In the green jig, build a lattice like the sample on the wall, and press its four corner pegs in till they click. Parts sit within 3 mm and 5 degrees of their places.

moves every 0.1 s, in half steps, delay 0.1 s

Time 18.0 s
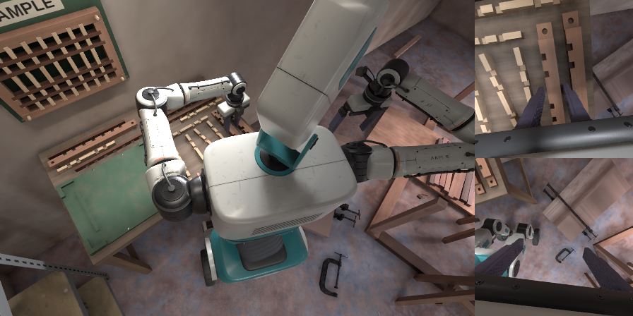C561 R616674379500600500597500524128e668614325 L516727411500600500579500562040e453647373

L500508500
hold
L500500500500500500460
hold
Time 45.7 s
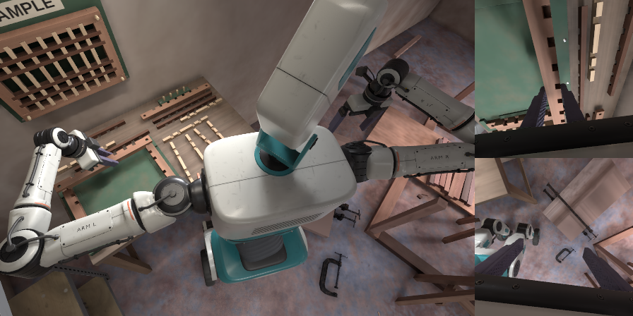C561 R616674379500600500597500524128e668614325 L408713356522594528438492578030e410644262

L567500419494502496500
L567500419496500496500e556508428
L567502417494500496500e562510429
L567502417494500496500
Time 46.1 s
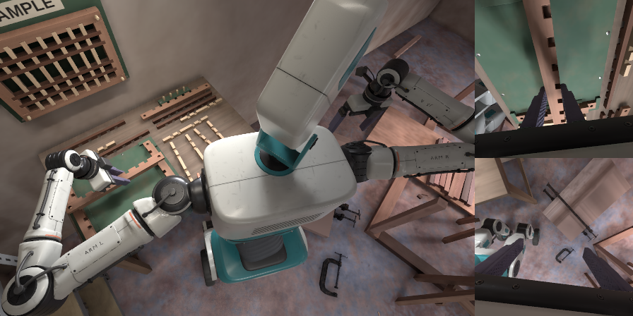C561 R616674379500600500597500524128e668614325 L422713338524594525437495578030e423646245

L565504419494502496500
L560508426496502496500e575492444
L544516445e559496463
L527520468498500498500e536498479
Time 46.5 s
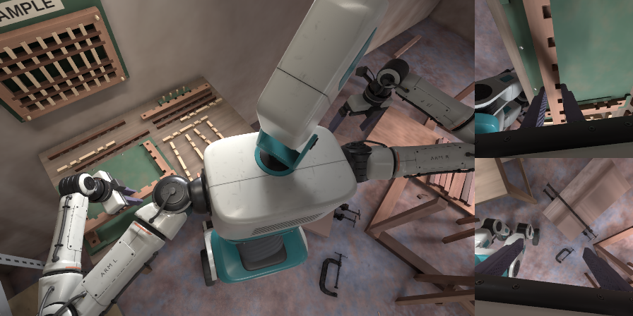C561 R616674379500600500597500524128e668614325 L436715321526594522438499578030e439644233

L511514485e512498495
hold
hold
hold
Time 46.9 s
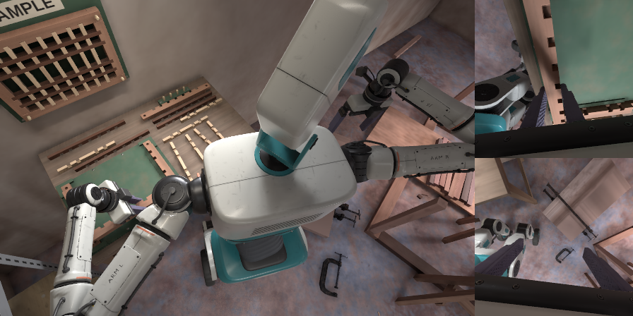C561 R616674379500600500597500524128e668614325 L438717318527594522438500578030e440644232

hold
hold
L498500498
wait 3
L502508500498500498500
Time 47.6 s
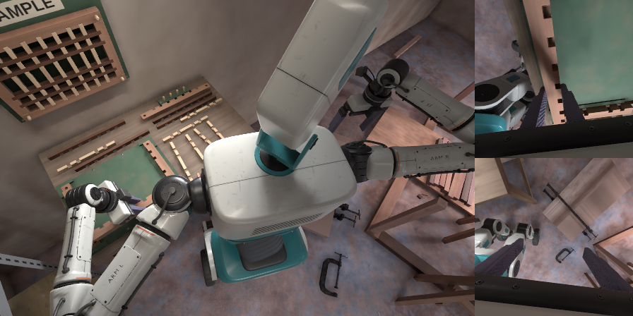C561 R616674379500600500597500524128e668614325 L438718318527594522438500578030e441644232

L502516500
L500520500
L500522500
L500520500
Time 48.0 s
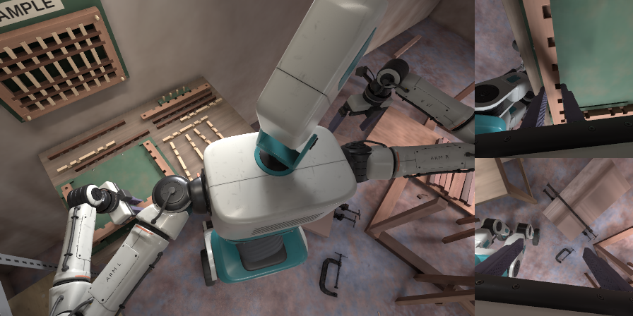C561 R616674379500600500597500524128e668614325 L438721318528594521438501578030e439644233

L500516500
L500518500
L500520500
L500512500
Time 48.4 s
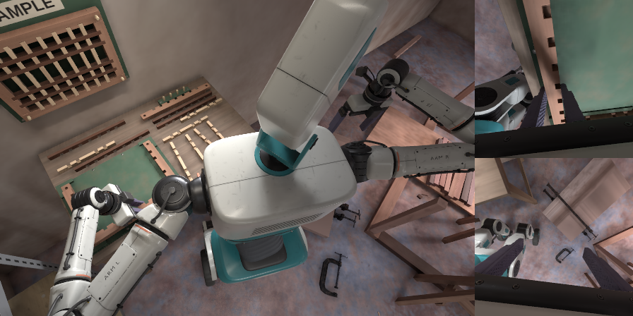C561 R616674379500600500597500524128e668614325 L438726318528594521438501578030e438644233

L500504500
hold
hold
L500504500500500500510
L500504500500500500509
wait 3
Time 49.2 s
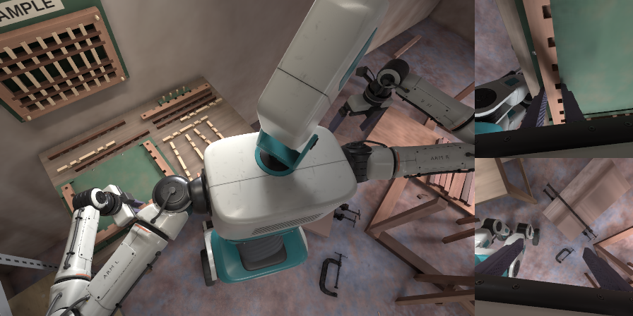C561 R616674379500600500597500524128e668614325 L438727318528594521438501578037e437644233

L500502500
L500488500
L500464502
L500452522498500502500
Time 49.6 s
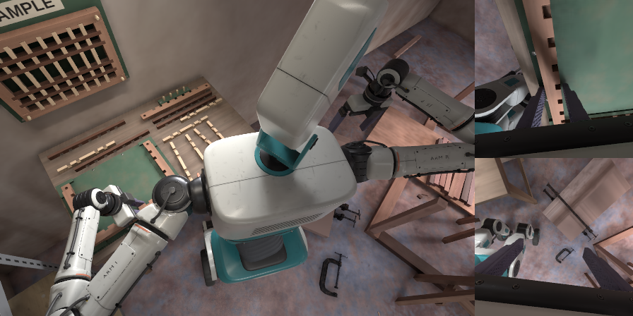C561 R616674379500600500597500524128e668614325 L438725318528594521438501578039e438643233

L502454556496500504500
L504468583496500504500
L506486597496500506500e398508594
L506496601496500506500
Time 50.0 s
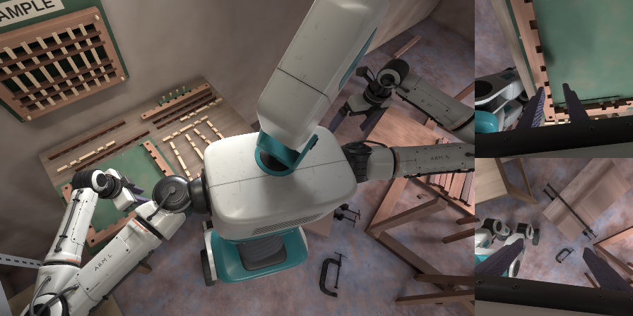C561 R616674379500600500597500524128e668614325 L438716331525595518438502578039e420643248

L504500603496500506500
L504500603497500508500
L504500601497500508500
L504500601498500506500
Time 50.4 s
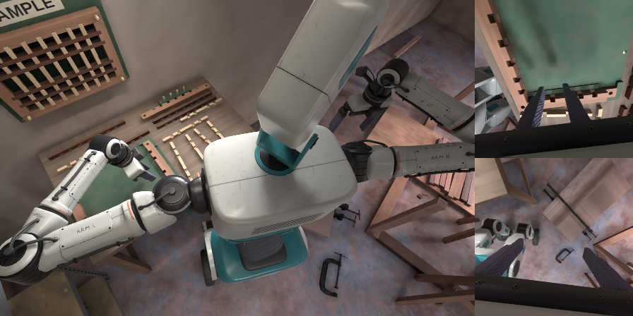C561 R616674379500600500597500524128e668613325 L440716354520597514438502578039e404641277

L504500603498500506500
L506500601498500506500
L506500601497502508500
L504500601495502508500
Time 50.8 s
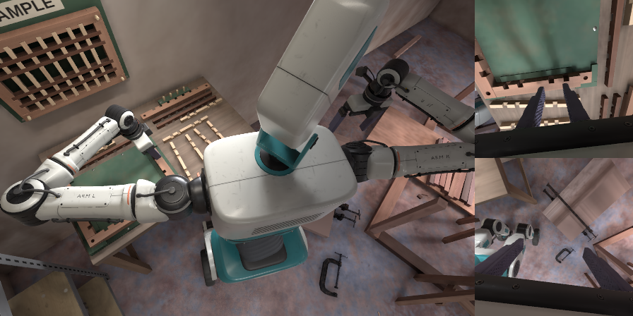C561 R616674379500600500597500524128e668613325 L441716377515598510438502578039e401640305

L502500600495500508500e519490610
L502502600497500508500e526490604
L504500601497500508500e534494601
L504500601498500506500e542494598
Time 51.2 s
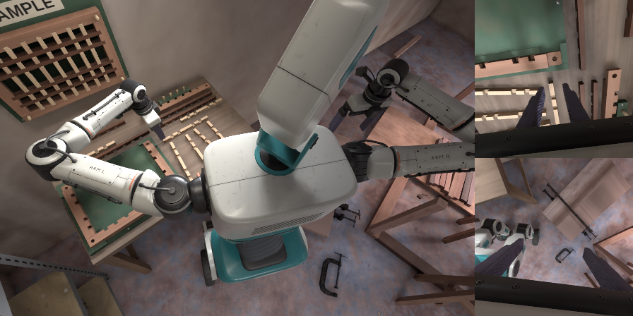C561 R616674379500600500597500524128e668614325 L442716400510599506438501579039e407639330

L502500600497500508500
L500500600497500508500
L502500602497500508500
L500504596497502508500
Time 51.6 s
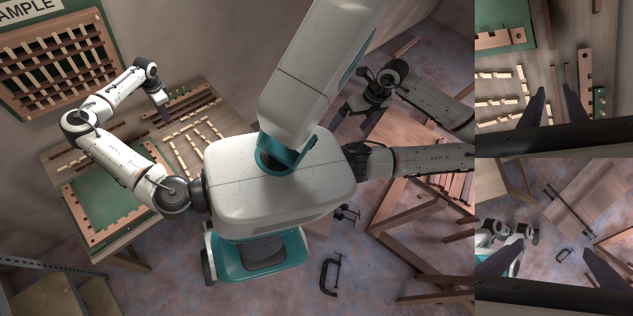C561 R616674379500600500597500524128e668614325 L443716422505600502438502578039e421639352

L501508586497502508500
L500512574500500506500
L498522550500500504500
L496528526
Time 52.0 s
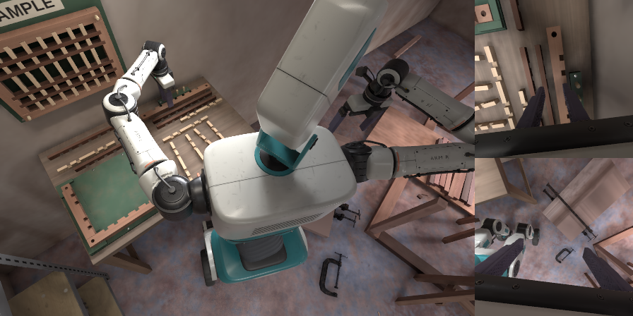C561 R616674379500600500597500524128e668614325 L445718440502600499438502579039e440643367

L495520510
L496506504502500502500
hold
hold
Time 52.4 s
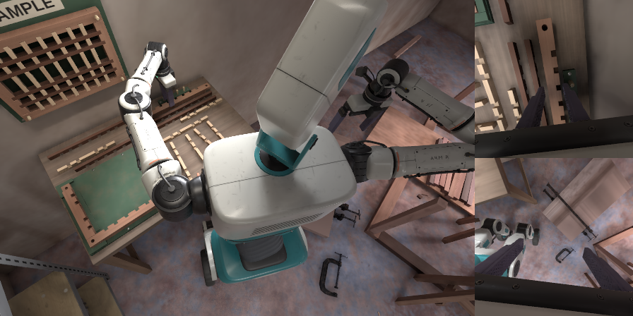C561 R616674379500600500597500524128e668614325 L444722442501600500438501579039e442645368

L498508500
L498516500
L500522500
L500522500
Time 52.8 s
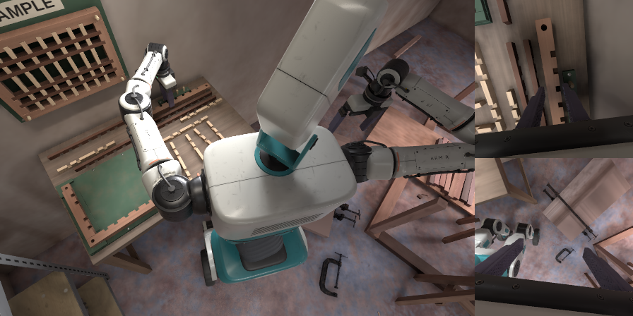C561 R616674379500600500597500524128e668614325 L444724442500600500438500579039e442647368

L500514500
hold
hold
L500500500500500500461
hold
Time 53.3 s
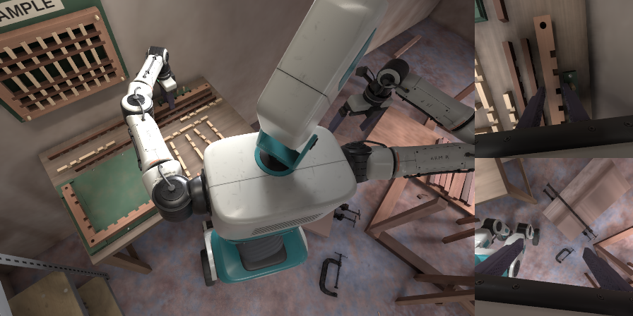C561 R616674379500600500597500524128e668614325 L444726442500600500438500579039e442648368

hold
hold
L500496500
L500474500
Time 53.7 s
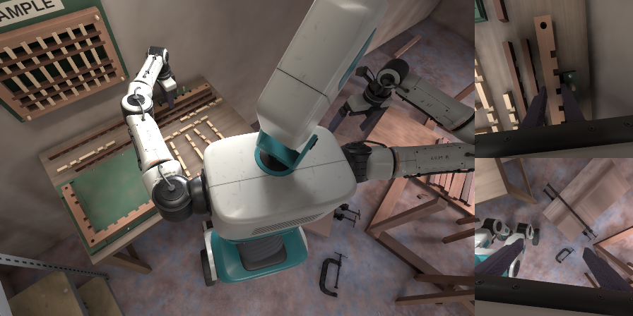C561 R616674379500600500597500524128e668614325 L444726442500600500438500579030e442647368

L502448498e488464497
L516434481
L527434464500502500500
L522458456500506500500
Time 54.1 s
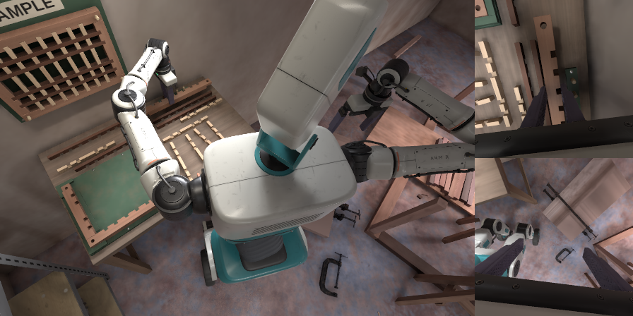C561 R616674379500600500597500524128e668614325 L447714438500600500439499579030e435639364

L514486453500514498500
L501500458498524498500
L493500465498532500500
L490498469500536500500
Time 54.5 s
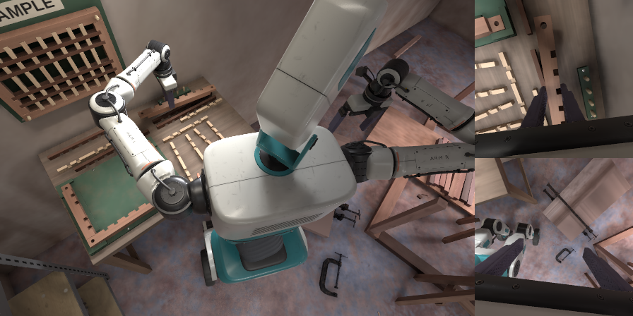C561 R616674379500600500597500524128e668614325 L448712429500600500453500588030e426637357

L488498471500536498500
L486498471498536498500
L484500471498536500500e480494478
L482500473500536500500e478490474
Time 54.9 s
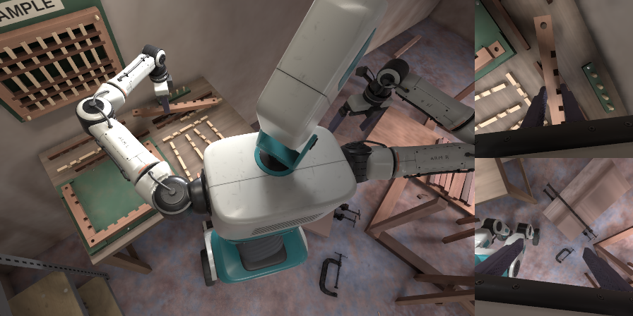C561 R616674379500600500597500524128e668614325 L444712423500600500480500598030e421637352

L484500473500536500500e478500474
L484500473500536500500e478502472
L482500473500536500500e480500474
L480498472500536500500e480498472
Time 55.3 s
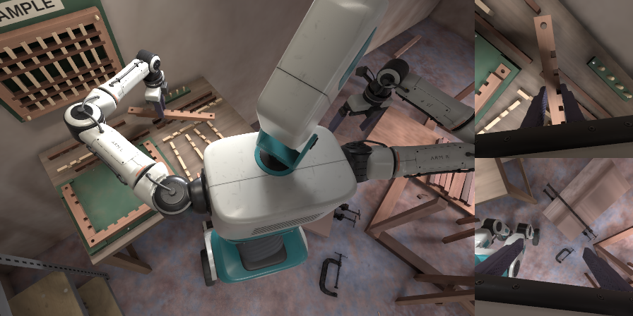C561 R616674379500600500597500524128e668614325 L441712416500600500509500600030e416636346

L480498472500536500500
L482498475498534500500
L482498475498534500500
L482500473500536500500
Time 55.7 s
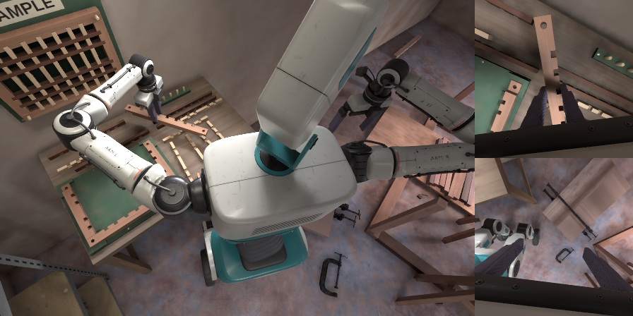C561 R616674379500600500597500524128e668614325 L436712411500600500536500593030e412636340

L480500472500536498500
L480498474498536498500
L482498475498536500500
L482500473500536500500
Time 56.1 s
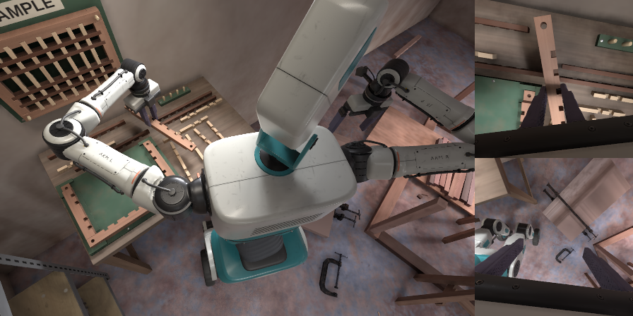C561 R616674379500600500597500524128e668614325 L432712405500600500561500579030e408637334

L480500472500534500500
L480500474500534500500
L480498474498536500500e490494473
L480498474498536500500
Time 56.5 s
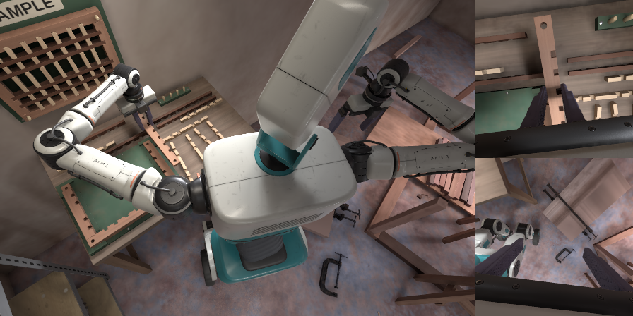C561 R616674379500600500597500524128e668614325 L427712399500600500581500559030e406637327

L482498475500536500500
L482500473500536500500
L480500472500536500500
L480500472498536500500
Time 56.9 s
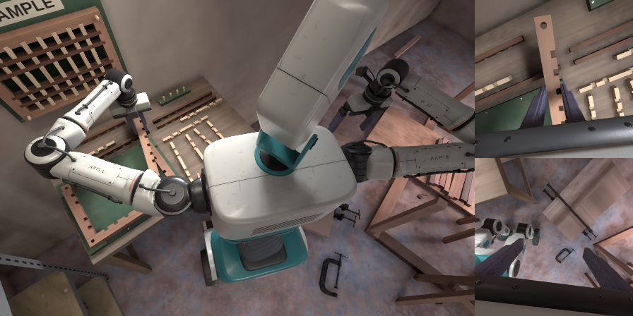C561 R616674379500600500597500524128e668614325 L423712393500600500594500533030e403638320

L480500474498536500500
L482498475500536500500
L480498474500534500500
L480500474500536500500
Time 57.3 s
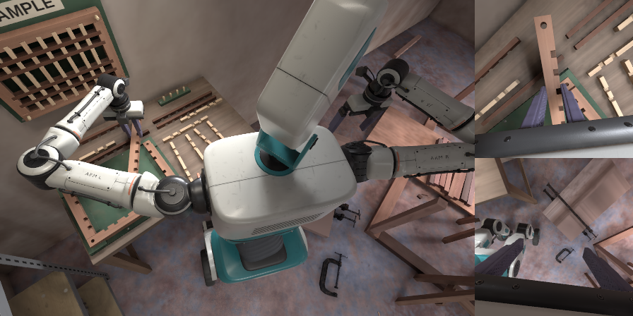C561 R616674379500600500597500524128e668614325 L419712387500600500600500506030e402638314

L482500475500536500500
L480498472500536502500
L480498472498536502500
L480500474498536500500
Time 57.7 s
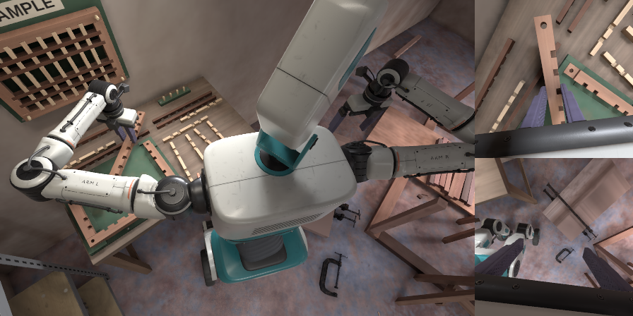C561 R616674379500600500597500524128e668614325 L414712381500600500597500477030e401639307

L480500474498536500500
L480500472500534500500
L482500475500536500500
L482502475500536500500
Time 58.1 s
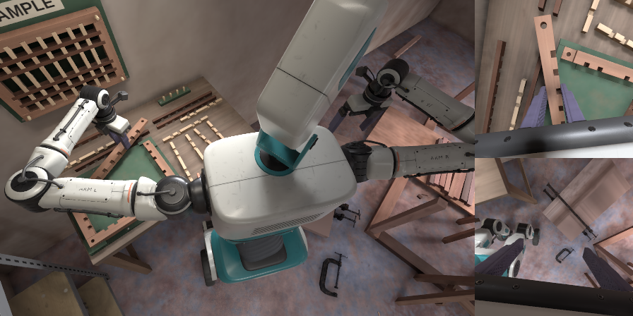C561 R616674379500600500597500524128e668614325 L410712375500600500587500451030e400640301

L480502474500536500500
L480504474500536500500
L482508475498534502500
L486514479498528502500
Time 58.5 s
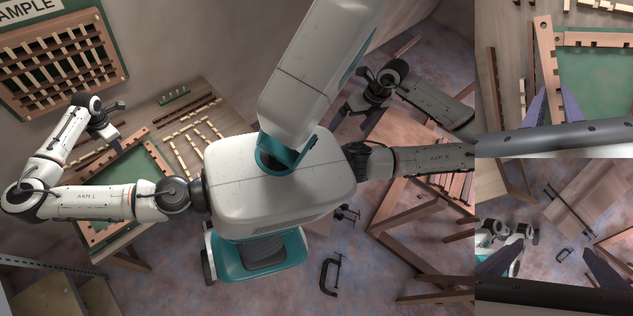C561 R616674379500600500597500524128e668614325 L405713370500600500570500429030e401640295

L489516485500522500500
L493512491500512500500
hold
hold
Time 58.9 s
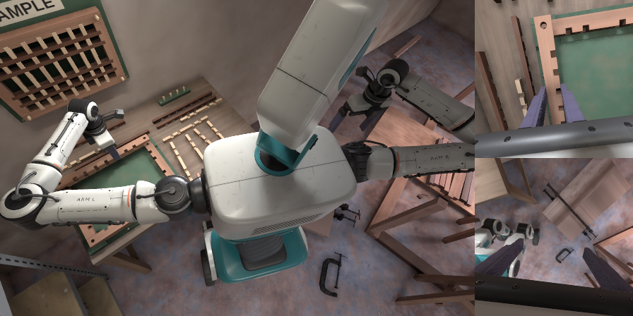C561 R616674379500600500597500524128e668614325 L404716367500600500562500422030e401641293

hold
hold
L502502500
L504508500
L502518500
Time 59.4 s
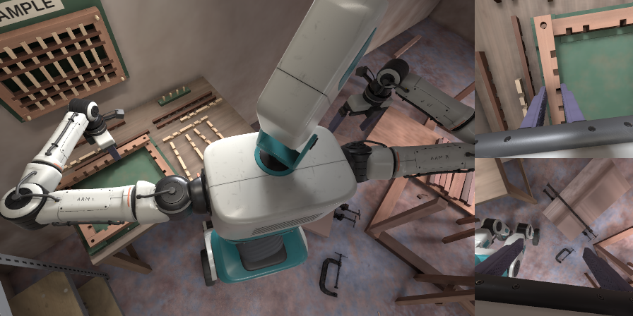C561 R616674379500600500597500524128e668614325 L404717368500600500563500422030e401641293

L500522500
L500520500
L500516500
L500518500
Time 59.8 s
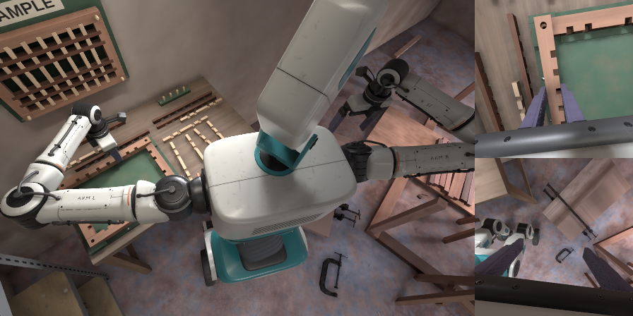C561 R616674379500600500597500524128e668614325 L404721368500600500562500422030e401642294

L500522498
hold
L500502500
hold
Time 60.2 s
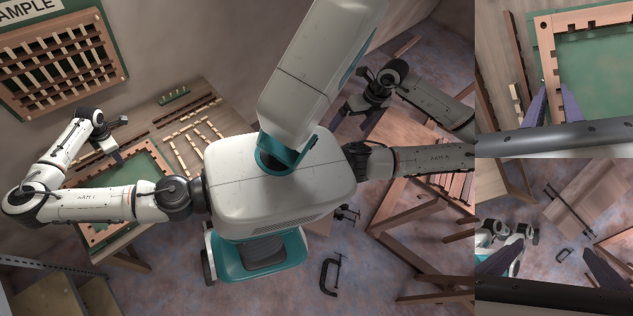C561 R616674379500600500597500524128e668614325 L404724368500600500562500422030e401642294

hold
L500504500500500500510
L500504500500500500508
hold
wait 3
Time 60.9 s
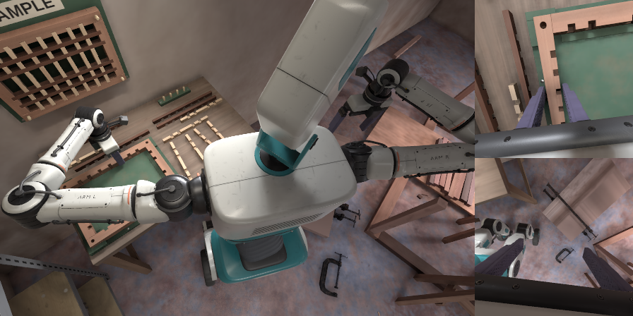C561 R616674379500600500597500524128e668614325 L404725368500600500562500422038e401642294

L502488500500498500500
L506468500500494500500
L518462499500486500500
L534470499500476500500
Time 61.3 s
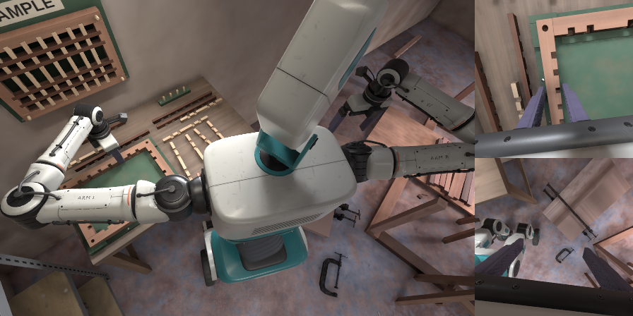C561 R616674379500600500597500524128e668614325 L406719367500600500567500426038e401641293

L546480500500468500484
L552488500500464500500
Re500500500 L554494500500464500500e499492512
L554498500500466500500
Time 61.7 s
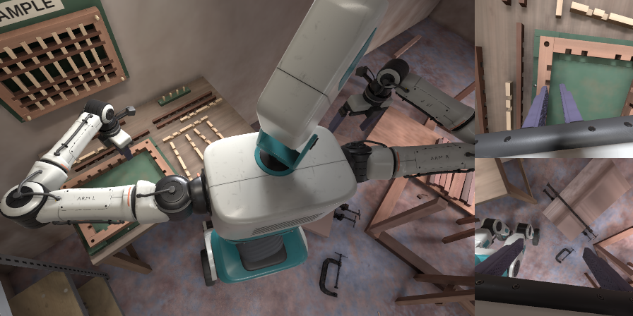C561 R616674379500600500597500524128e668614325 L417716367499600500584501446022e401640294

L554498500500466498500
L554502498498466498500
L554502498498464498500
L556500498500464498500
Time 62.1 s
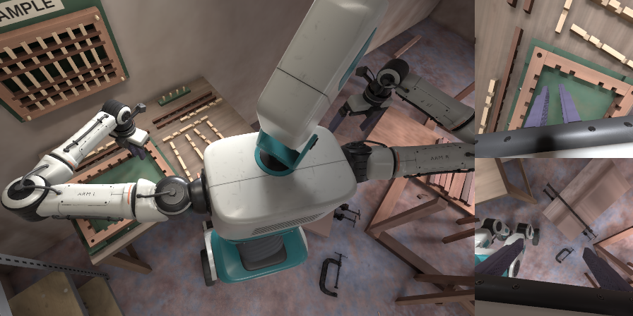C561 R616674379500600500597500524128e668614325 L429716367500600500595500470022e400640299

L556498500500466498500
L554500500500466500500
L554500498500464500500
L554500498500464498500
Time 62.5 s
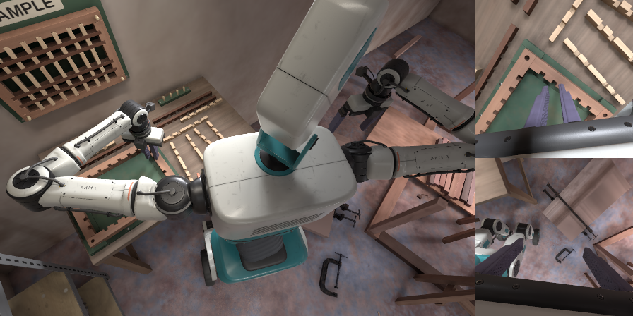C561 R616674379500600500597500524128e668614325 L442716367499600500600501497022e401640305

L554500500500466498500
L554502500500466498500e507490539
L552502500500464498500e507492541
L554502500500464498500
